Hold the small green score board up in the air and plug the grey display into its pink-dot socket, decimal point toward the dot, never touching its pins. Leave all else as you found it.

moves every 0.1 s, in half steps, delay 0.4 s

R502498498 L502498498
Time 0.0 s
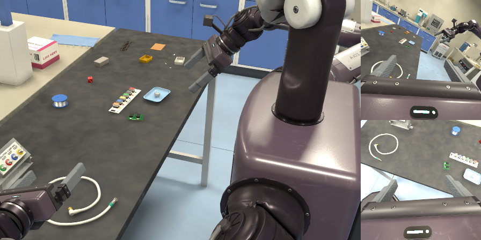C532 R510639526432573499490491599110e625596491 L444638420527507596590463478110e480639296

hold
Re498506504 L502498498e498506502
R502498498e498514504 Le496512502
R502496498e496520504 Le496518502
Re496522506 L502496498e494522502
Re496526506 Le494526502
Re494530506 Le492530503
Re494532508 Le492532503
Re494530508 Le492532503
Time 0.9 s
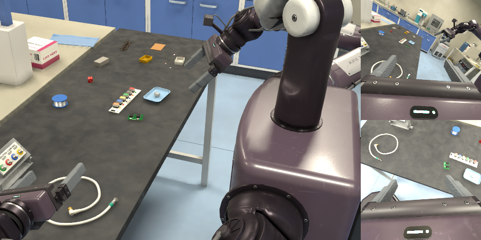C532 R510639526432573499490491599110e625599491 L444638420527507596590463478110e480641296

Re492530507 Le492532505
Re492530507 Le490532505
Re492526507 Le490528505
R500500498e492522507 Le492526505
Re494518506 L502500498e494522506
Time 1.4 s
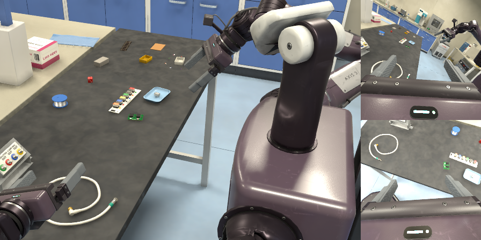C532 R510639526432573500490491599110e624607492 L444638420527507596590463478110e478649296

Re496514504 Le494516504
hold
hold
hold
hold
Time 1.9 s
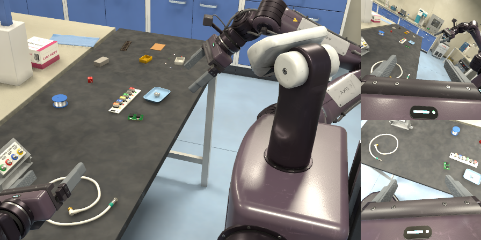C532 R510639526432573499490491599110e622614494 L444638420527507596590462478110e476657297

R491508509494508496484
R479518519489516491500
R468522526485522487500
R464524532483530485500
R462528534481538483500
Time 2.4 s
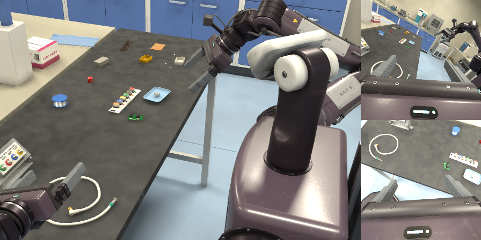C532 R509639526432573500490492599110e622615494 L444638420527507596590463478110e476657297

R462528534479542481500
R464528534479544481500e425468539
R466528532479546481500e424464531
R466526530481548481500e422470529
R466526530485550483500e420468523
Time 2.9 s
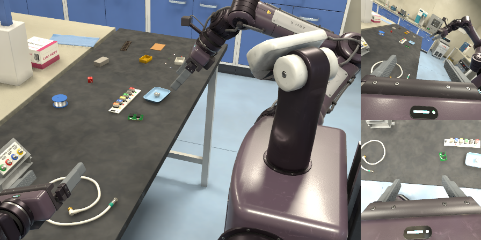C532 R500647535444583504518508598094e610609505 L444638420527507596590463478110e476657297

R468528530487550483500e420450505
R468528530487552481500e410442494
R466530530489554481500e402454496
R464532530493554484500e398468496
R464534530495554486500
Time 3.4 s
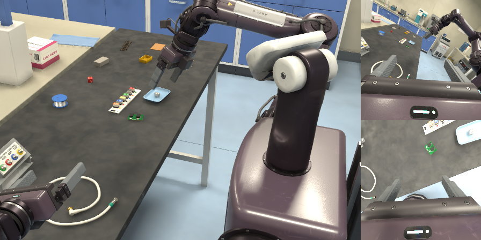C532 R490654545462592509562518577094e589600515 L444638420527507596590463478110e476658297

R466536532497554486500
R466536532499550486500
R466536530501544488500
R470536526501538490500e408526494
R475534522502532492500
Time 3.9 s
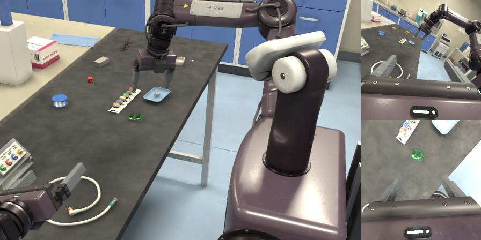C532 R480664554484598514593510534094e563589514 L444638420527507596590463478110e476658297

R476536525502522496500
R474536524502510498500
R483524517
R494508504
hold
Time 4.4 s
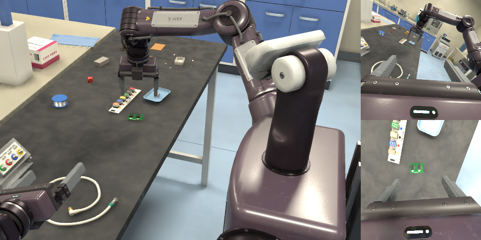C532 R471674562500599517600500497094e537593512 L444638420527507596590463478110e476658297

hold
hold
hold
hold
R504498498
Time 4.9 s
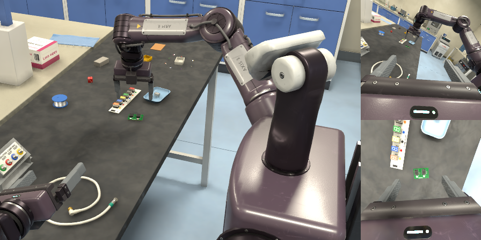C532 R468679565501598517600500495094e530597511 L444638420527507596590463478110e476658297

hold
hold
hold
R502518500500500502470
R502540502
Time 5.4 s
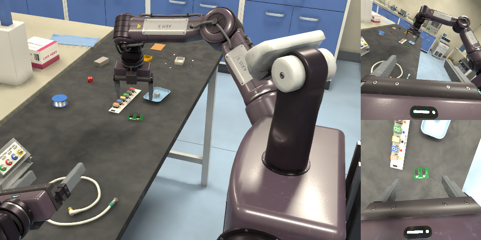C532 R468679565501598518600500495094e530597511 L444638420527507596590463478110e476658297

R504548504500502500500
R502544504
R500540502
R502536500
R502530500
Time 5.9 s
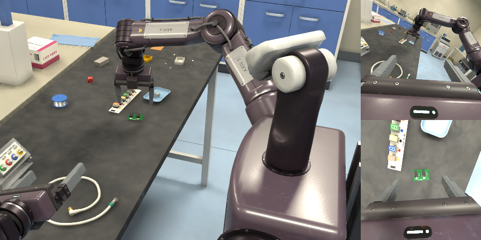C532 R468684566501598517600500495088e531599512 L444638420527507596590463478110e476658297

R502526500
R502520500
R502514498
R502506496
hold
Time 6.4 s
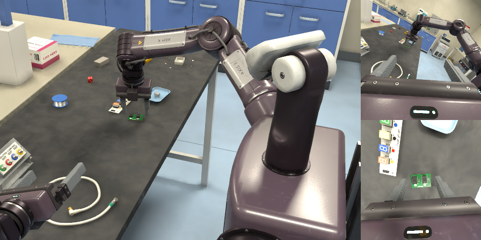C532 R468695567501598517600500494064e529604514 L444638420527507596590463478110e476658297

R502498498
hold
R502498498500500500473
hold
hold
hold
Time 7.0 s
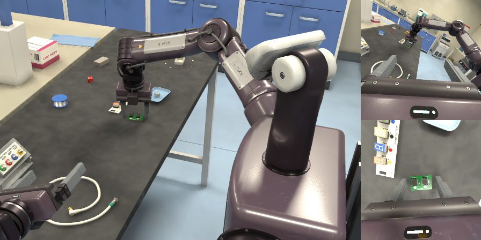C532 R468698567501598517600500494064e529606515 L444638420527507596590463478110e476658297

hold
hold
hold
hold
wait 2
R502478498 L509506523500500504460
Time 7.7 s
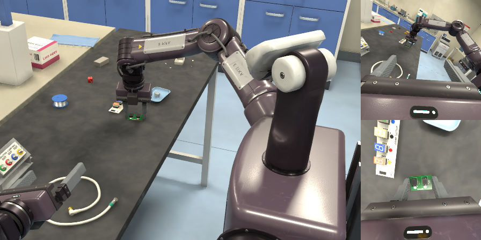C532 R468698567501598517600500494049e529606515 L444638420527507596590463478110e476658297

R502460496 L515514551500500508460
R503450488500492502500 L520520571499502514460
R503450478502482502500 L523522584497502518500
R502452462504472500500 L526524590497502520461
R503458448504462500500 L526526592497504524500
R504462436506454502500 L526528594496504526500
R504468428508448502500 L526528594496504526500
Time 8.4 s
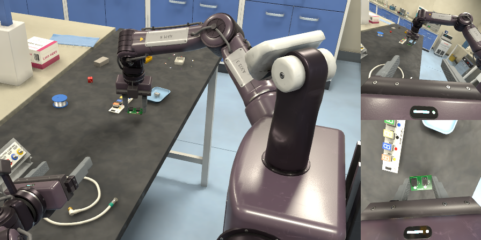C532 R468690565499598518600501498049e531602514 L447642432527510596592469477089e472660303

R505474424512444501500 L526528592496504526500
R503478424512442501500e540484499 L524530592496504526500
R501482424512442499500 L524532592498504526500
R503484424514442499500 L524534594499506524500
R503486422516446499500 L522534592497506522500
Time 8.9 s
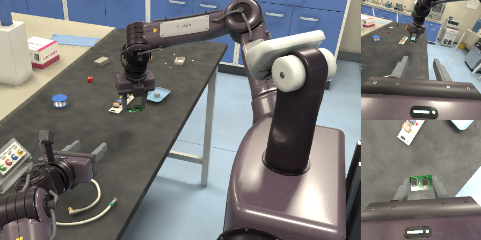C532 R468680550490597522592501539049e544592513 L455649458528519594596490473057e462660323

R503488424516450499500 L525534588497504522500
R503488428514458499500 L523536586499504520500
R504490434510468499500 L521538581499504516500
R502492440506478500500e498500500 L519536573
R501492448504488500500e494510508 L516530559500500502500
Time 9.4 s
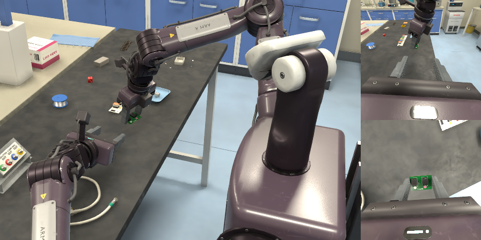C532 R468676529477594527558491581049e555587511 L462659485528527592594511468057e457657346

R502494470e490508505 L508518533
R503496488500498500500
L500498496
R502498498
hold
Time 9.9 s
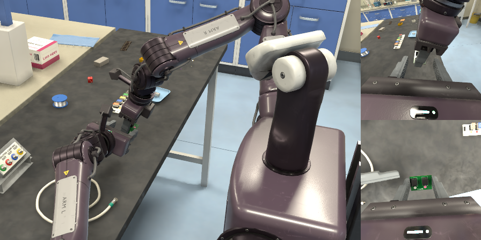C532 R468674514471592528538484591049e556585510 L467668505528531591592520465057e459656366

hold
hold
L502496496
hold
L502496496
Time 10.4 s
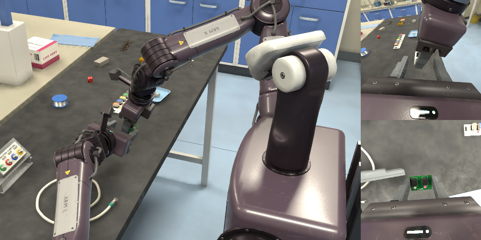C532 R468674513471592528538484591049e557586511 L467669505528531591592520465057e460656367

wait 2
L507506516498500502492
L512512537498500504500
L515514543
L514514535
L510508527
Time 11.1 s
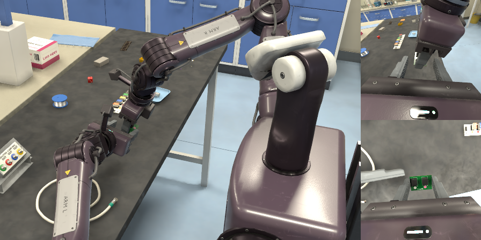C532 R468674513471592528538484591049e557586511 L467668505528531591592520465057e460656367

L507506518
L505502508
hold
hold
L502498498498500500500
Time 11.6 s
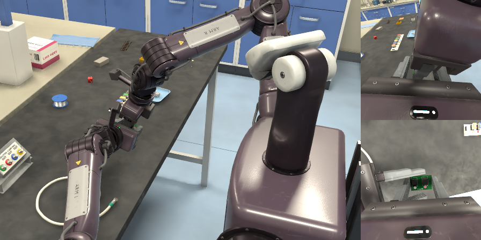C532 R468674513471592528538484591049e557586511 L470672515528532591591520465049e463655377

hold
hold
L500498496500500500473
hold
hold
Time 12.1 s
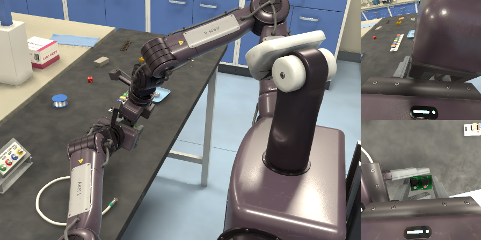C532 R468674513471592528538484591049e557586511 L471673516527533590591520465049e464654378

hold
hold
hold
hold
hold
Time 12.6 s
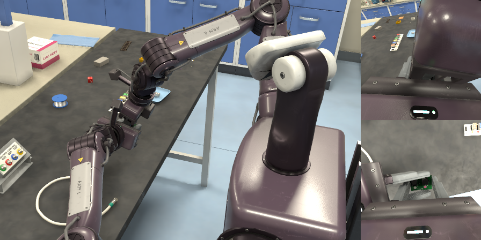C532 R468674513471592528538484591049e557586511 L471673516528533590591520465034e464654378

R502498496500500500511
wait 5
R504488496
R510470495
R522454505
R534446530
R538454559500502500500
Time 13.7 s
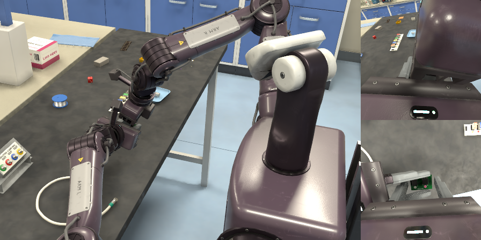C532 R468674513471592528538484591060e557586511 L471673516528533590591520465034e464654378

R535470582498504502500
R526484594496506502484
R520494597496506502500
R514500599496506502500
R512504599496506504500
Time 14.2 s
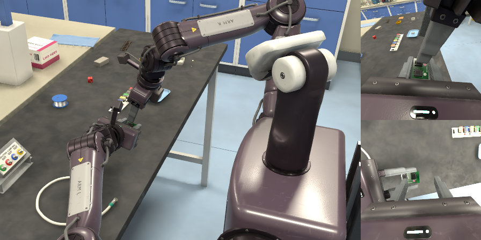C532 R474663520471592528538485591060e567586511 L471672516528533590591520465034e464654378

R512508599496506504500
R510510599496508504500
R510512597496508504500
R512516597496506502500
R512520595496506502500
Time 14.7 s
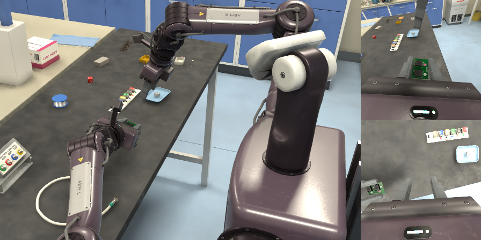C532 R480662547470592524543491590044e574594515 L471673516528533590591520465034e464654378

R512524595496506504500
R514530591498506504500
R517538587498504502500
R515538577498504502500
R514534563
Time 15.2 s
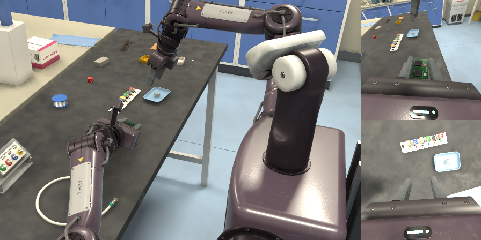C532 R483667575470593521549496587044e568597518 L471673516528533590591520465034e464654378

R509524541
R505510516
R502498500
hold
hold
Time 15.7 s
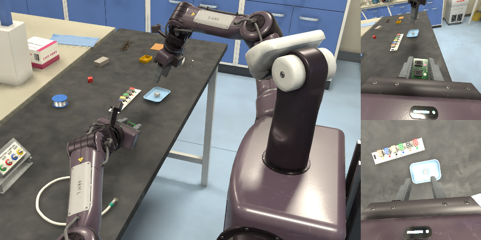C532 R487677598469593519552500585044e556603522 L471673517528533590591520465034e464654378

hold
hold
R502496494
hold
hold
R502498496
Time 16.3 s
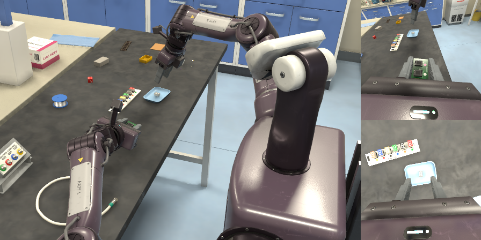C532 R488679601468593520552500585044e554605522 L471673516528533590591520465034e463654378

hold
R500500498500500500483
R496518500500498500500
R490538503
R488546505
R490542503502498502500
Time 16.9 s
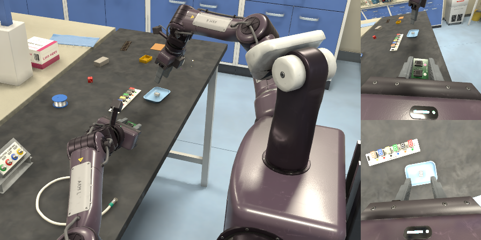C532 R488679600468593520552500585044e554605522 L471673516528533590591520465034e464654378

R494536500
R500530498
R500524498
R500518496
R502508496
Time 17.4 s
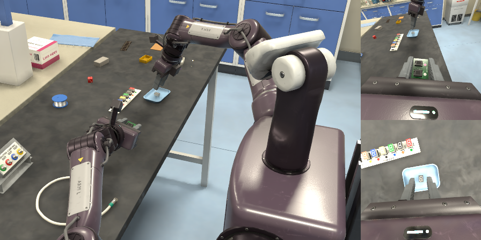C532 R485689602468593519551500586027e550609523 L471673517528533590591520465034e464654378

hold
R504496496
hold
hold
hold
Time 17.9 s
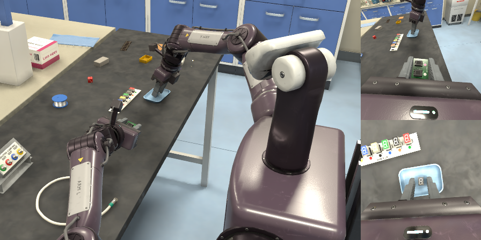C532 R484695603468593519551500586027e550612524 L471673516528533590591520465034e463654378

hold
hold
hold
R502496496500500500473
hold
hold
R502496496
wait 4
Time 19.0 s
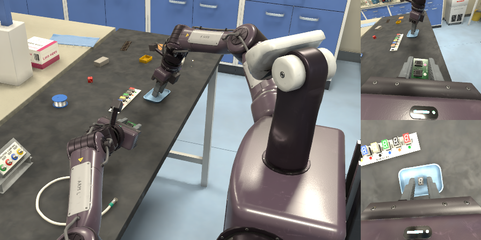C532 R484695603468593519551500586027e550612524 L471673516528533590591520465034e463654378

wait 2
R502478494 L502498496500498498500
R502458492 L502498496500498496500
R504442474 L502496496500498494500
R503436452502498498500e528470494 L500498498500498494500
R504438430504494498500e547470493 L502498496499498492500
R504444412504492498500 L502498496499496492500
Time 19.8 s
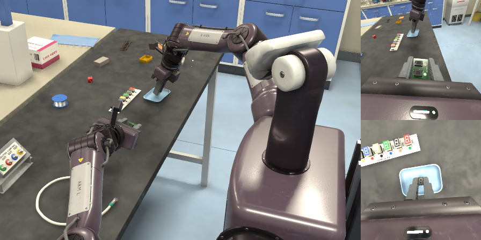C532 R484692603467593519551500586011e550612524 L471673516527533590592519465034e463654378

R504452400504492498500 L502498498499496492500
R505458396506492496500 L502496498499496490500
R505466396506490496500 L502498498499498490500
R503468394506488496500 L500500496499498492500
R503470394506488496500 L500498496498496494500
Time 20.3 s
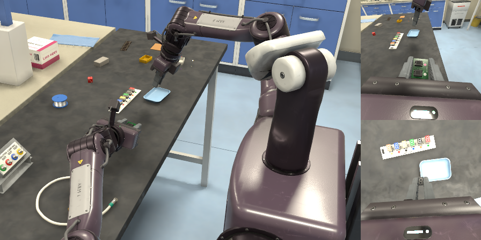C532 R484677586467592521547497588011e563603522 L471673516527532591594512468034e464656378

R503472394506490496500 L500496496498496494500
R503474392506490496500 L500496498500498494500
R501474392506490496500 L502498498500498494500
R497476392504490496500
R495480393504490496500
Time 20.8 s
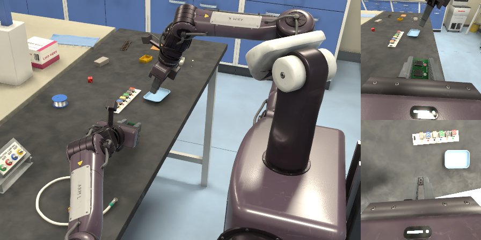C532 R484668558468591524538489592011e577600518 L471673516527531591595504470034e464657378

R489486395
R484492403502496498500
R479504421
R478512442
R486508469
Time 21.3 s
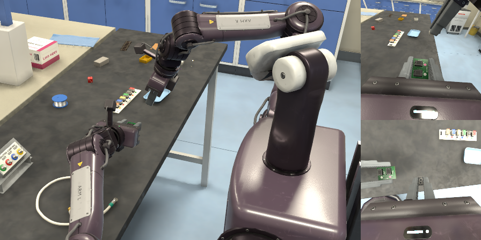C532 R482662529468591527529483594011e579594514 L471672516527531591596501471034e465658378

hold
R500498496
hold
hold
hold
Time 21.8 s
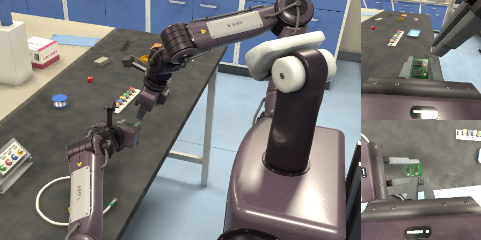C532 R477663514469591527528482594011e570586511 L471673516527531591596501471034e465658378

L500498496
R502498500 L500498496
hold
hold
hold
R486500495
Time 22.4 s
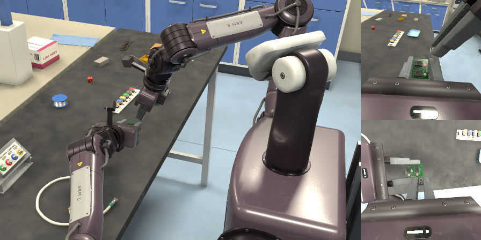C532 R477663514469591527528482594011e570586511 L471673516527531591596501471034e465658378

R472502494498500502500
R470506496
R474508496
R482510497500502502500
R488512499
R496512500
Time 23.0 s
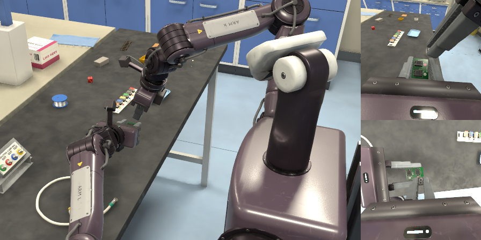C532 R474664514468591526528483594011e567585510 L471672516527531591596501471034e465658378

R500510500 L502498496
R502506498
hold
hold
hold
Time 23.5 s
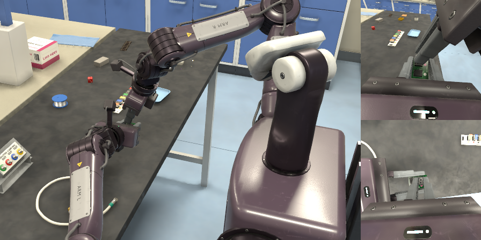C532 R469667514468591526529484594011e562585510 L471672516527531591596501471034e465658378

hold
R502500498
R502502498
R502504498
R502506498
R502506498
hold
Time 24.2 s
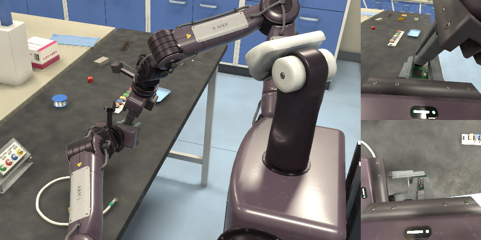C532 R469669514468591526529484594011e562586510 L471673516527531591596501471034e465658378

hold
hold
R502506500
R502512500
R504516500
R504516502
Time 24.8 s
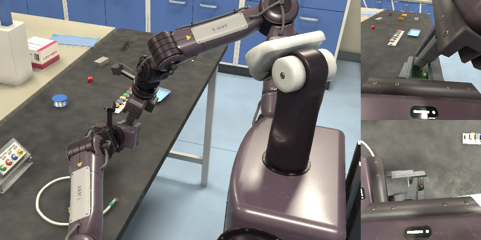C532 R469670514467591526529484594011e562586511 L471673516527531591596501471034e465658378

R504516502
R504514502
R504512500
hold
hold
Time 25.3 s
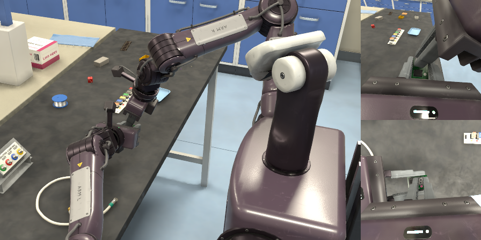C532 R469672514467591526529484594011e562587511 L470674516527532591596500472034e465658378

hold
R504500500
R504492498
R502490496
R502490496
R502492496
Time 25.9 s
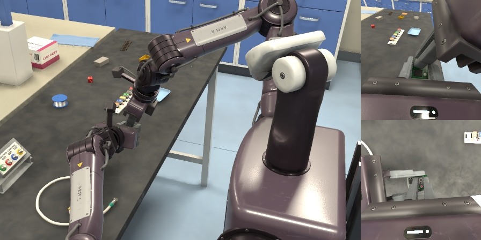C532 R469672515467591526529484594011e562587512 L471674516527532591596501472034e465658378

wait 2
R500498498
R500500498500498500510
R502500498500498500506
R504498498500500500500
hold
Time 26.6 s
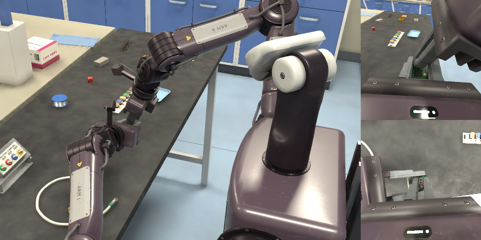C532 R469670514468591526529484594011e562586511 L471672516527530591596501471034e465658378

hold
hold
hold
hold
hold
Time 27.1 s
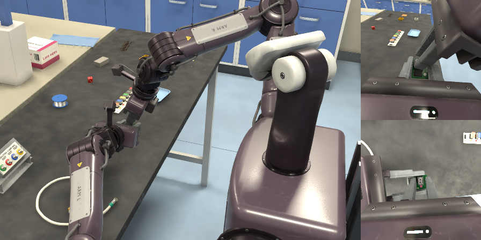C532 R469671515467591526529484594017e562586511 L471673516527531591596501471034e465658378

hold
L502498498
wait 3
R500484496
R502466498
R507452514
R512448531e520502503 L504500496
R517452549 L506520496494500502500
R520460561 L508540495490500501500
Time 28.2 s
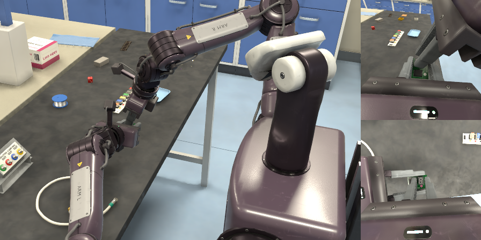C532 R469668515468591526529484594017e562586511 L471673516527531591596501471034e465658378

R518468557 L506548494488500503500
R515474543 L504550492486500503500e507502514
R509484523 L504544492486500503500e509502517
L506540494488500503500
L504536496492500503500
